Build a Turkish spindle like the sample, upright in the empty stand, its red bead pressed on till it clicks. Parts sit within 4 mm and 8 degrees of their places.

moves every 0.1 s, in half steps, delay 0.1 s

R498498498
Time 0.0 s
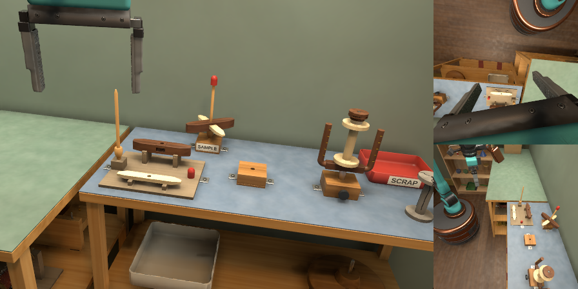C526 R462537365500600500402500479110

E503509
E510532
E520565
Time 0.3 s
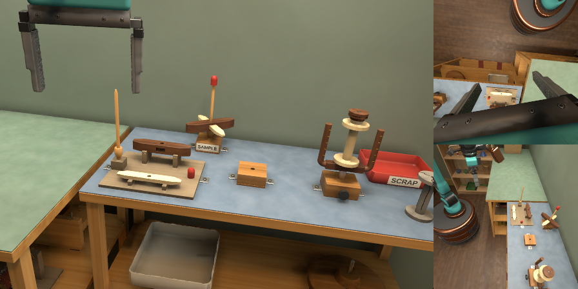C526 R462538365500600500402500479110

E531599
E539626
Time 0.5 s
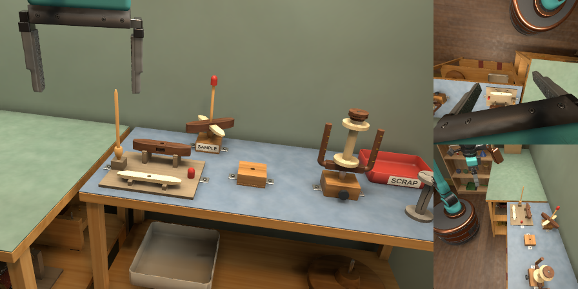C526 R462538365500600500402500479110

E544640
E544641
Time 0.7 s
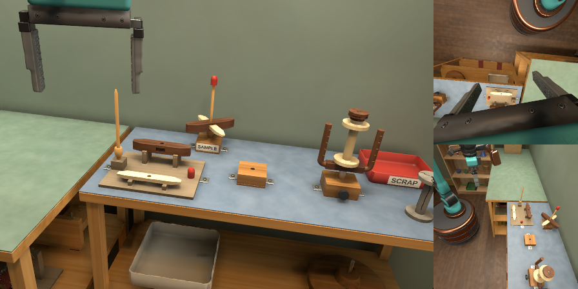C526 R462538365500600500402500479110

E540627
E531599
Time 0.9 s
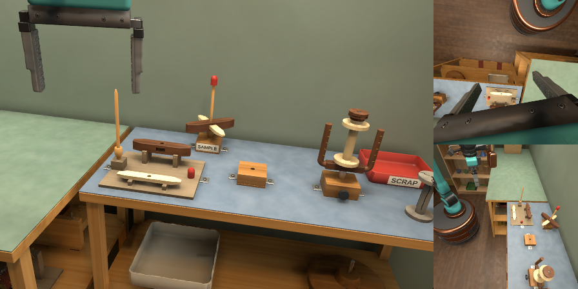C526 R462538365500600500402500479110

E520563
hold
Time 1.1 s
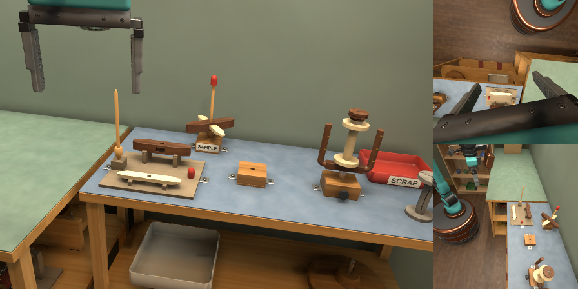C526 R462538365500600500402500479110

hold
hold
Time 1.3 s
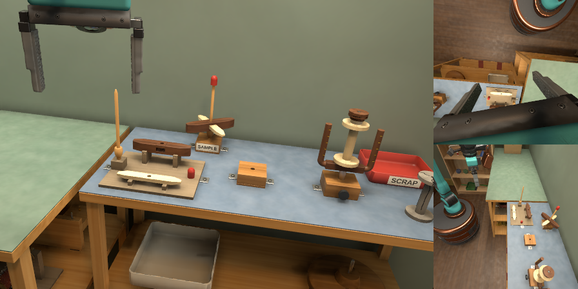C526 R462538365500600500402500479110

hold
hold
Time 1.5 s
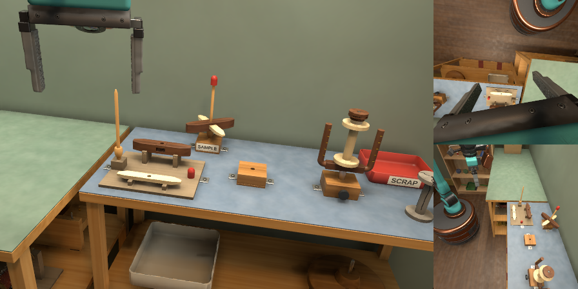C526 R462538365500600500402500479110

hold
R492502517506506499500
R487510542515510499500
R478520573523518497500
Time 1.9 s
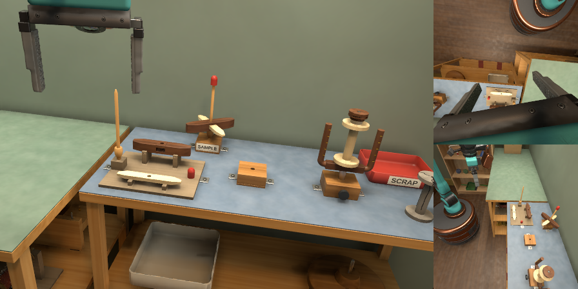C526 R462538365500600500402500479110

R473526599531524496500
R468530616537530496500
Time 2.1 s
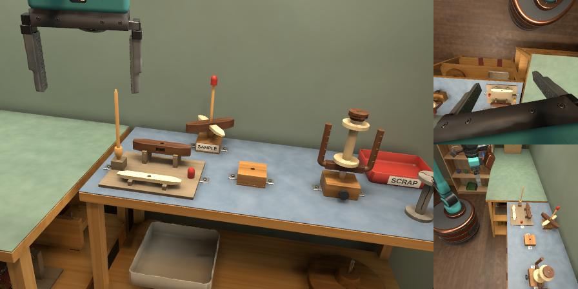C526 R460540372501600507401502484110

R464532628541532496500
R463534633543534496500
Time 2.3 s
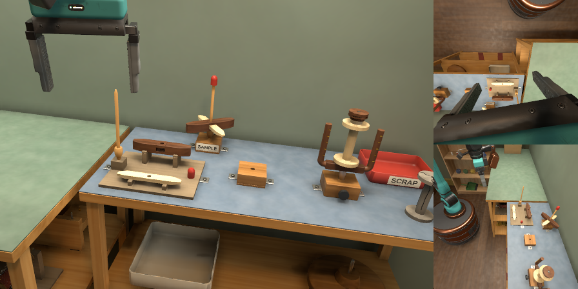C526 R459541378502599513401504490110

R463534634544534496500
R461534636546534496500
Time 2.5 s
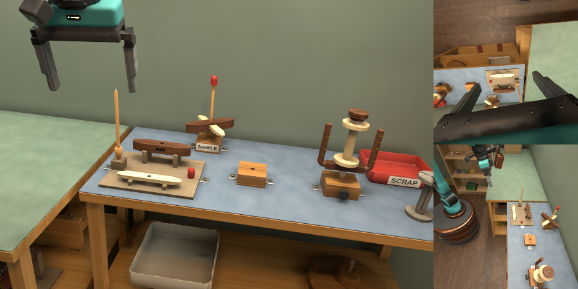C526 R456544388505597523400505499110

R464534636546534496500
R462534636546534496500
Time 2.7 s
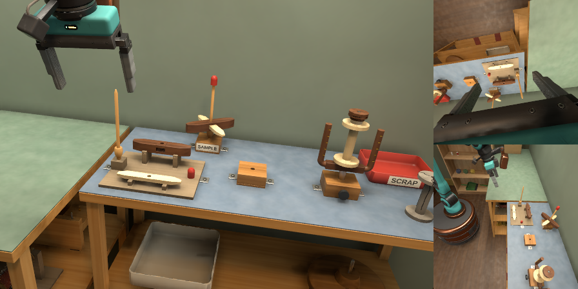C526 R454547399509594533401506509110

R464532634546534496500
R465530627544532496500
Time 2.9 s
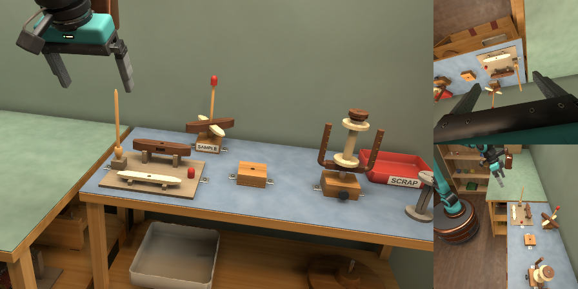C526 R451550409513589543402506519110

R468526617540530497500
R473522595532524497500
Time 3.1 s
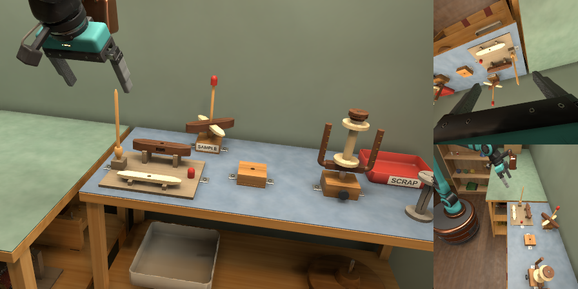C526 R449552419518584551404504528110

R479516575527518497500
R485508546
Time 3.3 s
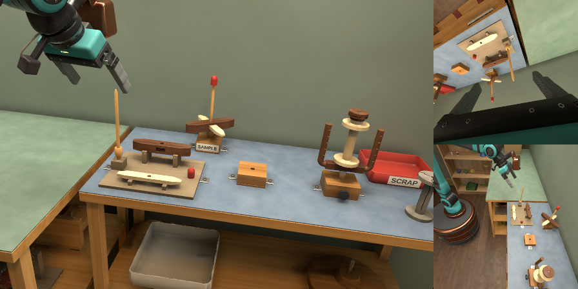C526 R446555428523579557406502535110

R492504523510506498500
R495498509
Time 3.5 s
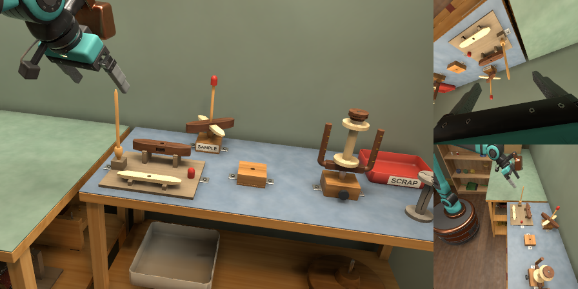C526 R445556432526576560408500539110

hold
hold
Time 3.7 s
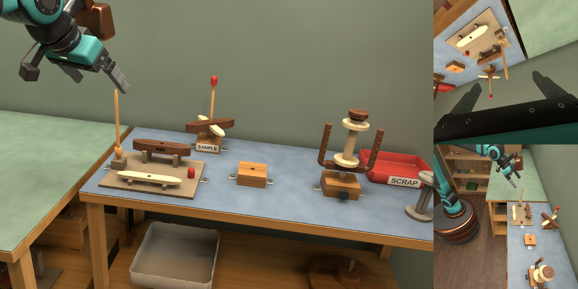C526 R445556433527575561408500540110

hold
hold
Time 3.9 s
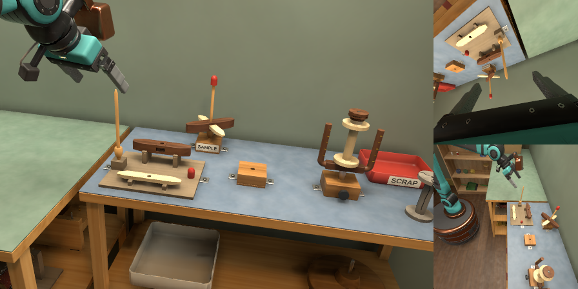C526 R445556434527574561408500540110

hold
R498496496
R498494494
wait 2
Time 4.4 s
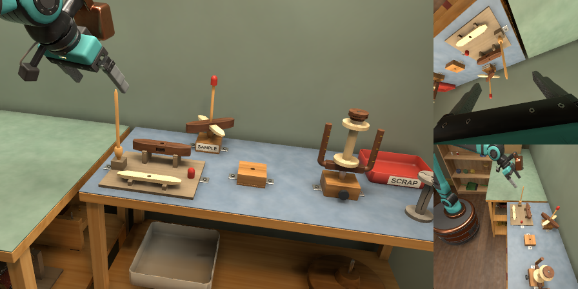C526 R445556434527574561408500540110

hold
hold
R504512509500500500480
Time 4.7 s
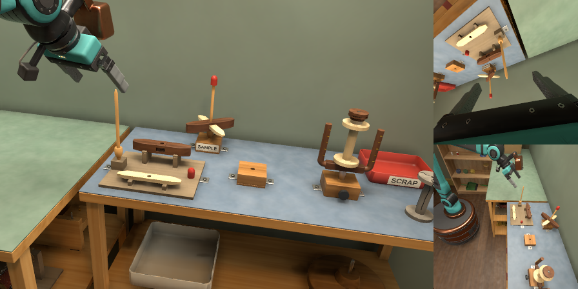C526 R445556433527574561408500540110

R510528522500500500460
R518550538500500500463
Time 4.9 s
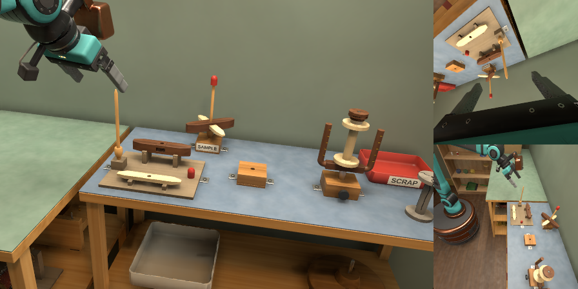C526 R445556434527574561408500540096

R522564547500500500463
R523566549
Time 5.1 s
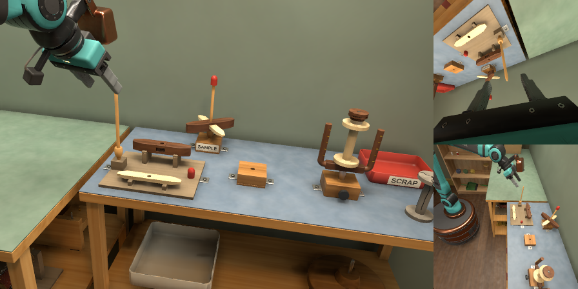C526 R446559436527574561408500540059

R520562546500500500486
R517550539
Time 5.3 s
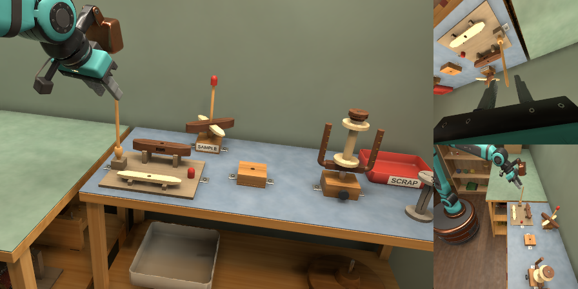C526 R448566441527574561408500540027

R513538531
R509524520
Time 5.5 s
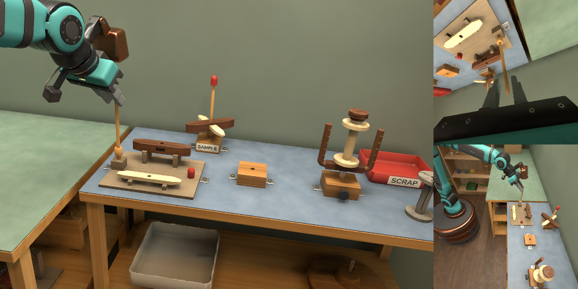C526 R449569444527575561408500540024

hold
hold
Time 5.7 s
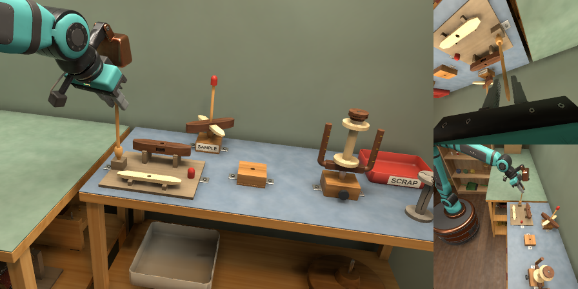C526 R450572446527575561408500540024

R497498499502500499476
hold
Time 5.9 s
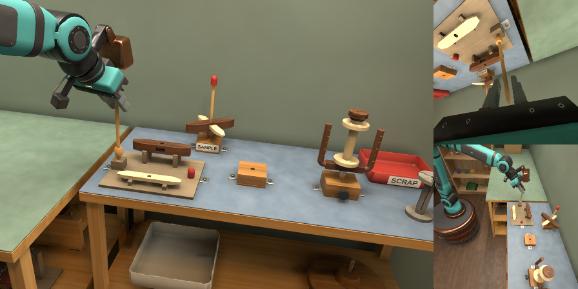C526 R451573446527575561408500540024

hold
R499496498
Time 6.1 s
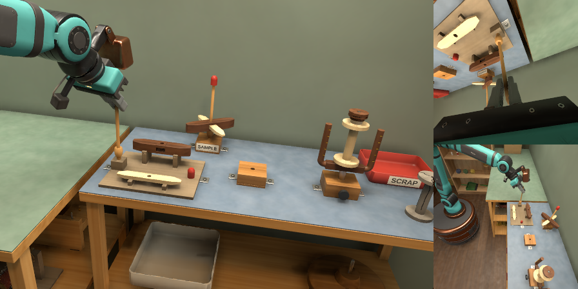C526 R451573446527574561408500540007

hold
hold
R499474498
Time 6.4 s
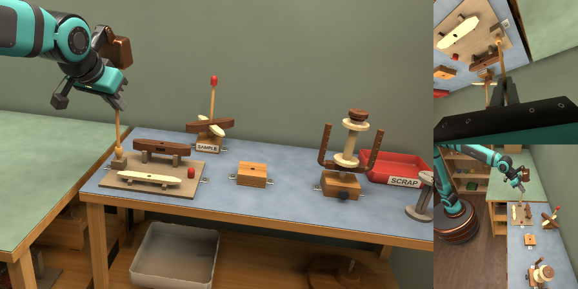C526 R451573447527574562408500540007

R501452497
R511424495
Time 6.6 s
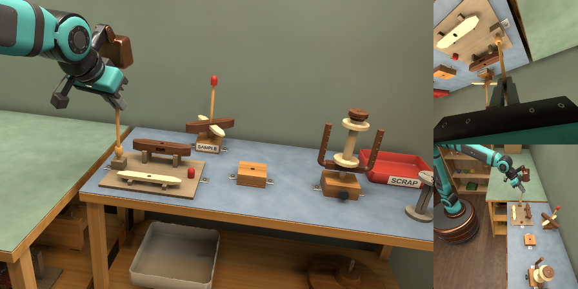C526 R451572447527574562408500540007

R528410494500502500500
R564414492500508500500
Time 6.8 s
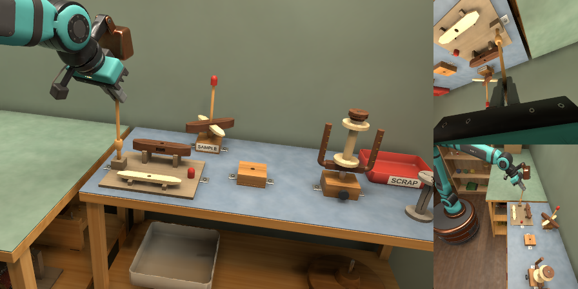C526 R451566446526574562408500540007

R601428491500514500500
R633452489500518500500
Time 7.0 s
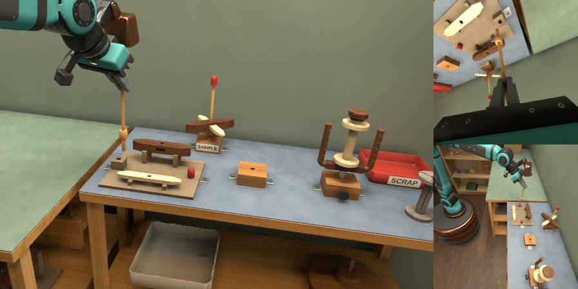C526 R456559446527574561409500541007

R652474486502522499500
R660488485501524497500
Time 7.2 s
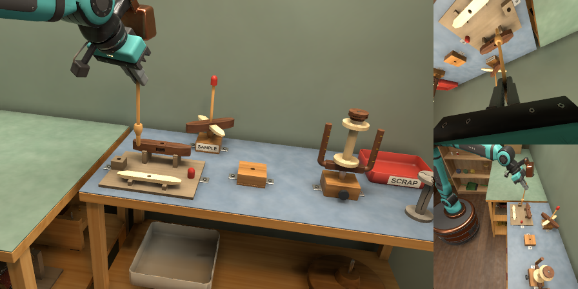C526 R466556445530575560411499546007

R663494484501524497500
R664496485501524497500
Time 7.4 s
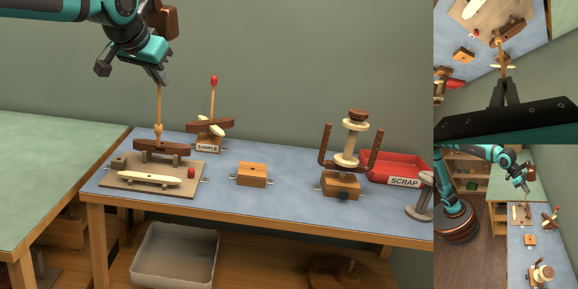C526 R478555445534574558414499551007

R664498484499524498500
R662502485500524500500
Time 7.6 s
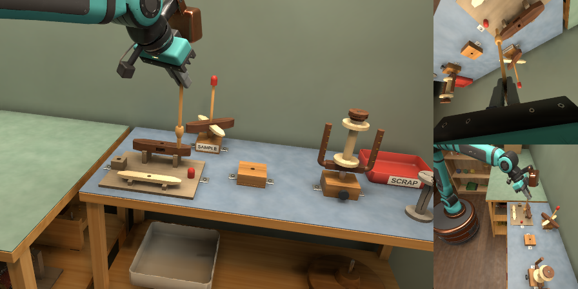C526 R491555444537574556417500556007

R659506484500522500500
R651514485502516499500
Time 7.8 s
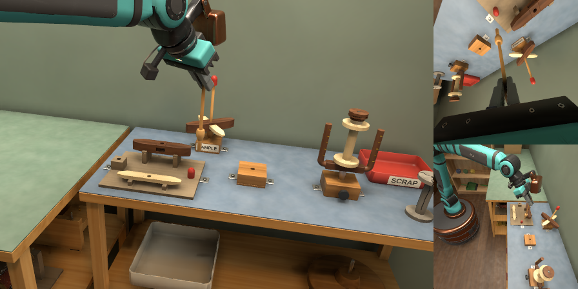C526 R503556443541574553421500561007

R640522486500512497500
R615524488
